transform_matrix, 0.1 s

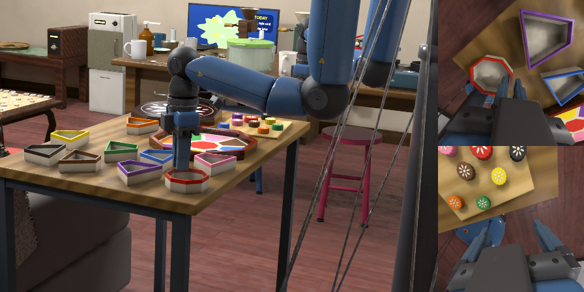R 366 -409 87, 0 0 -100, 0 -100 0, 94. L 389 238 47, 0 0 -100, 78 -62 0, 16. Base. Camera -384 1455 480, 47 -84 -26, -87 -50 5
right matrix: 1.000 0.001 0.000 0.366 0.001 -1.000 -0.002 -0.409 0.000 0.002 -1.000 0.087; gripper: 0.094
left matrix: 0.621 0.784 -0.005 0.389 0.784 -0.621 0.001 0.238 -0.002 -0.005 -1.000 0.047; gripper: 0.016
base: 0.000 0.000 0.000

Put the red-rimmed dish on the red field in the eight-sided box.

left matrix: 0.614 0.789 0.007 0.388 0.789 -0.614 -0.003 0.238 0.002 0.007 -1.000 0.032
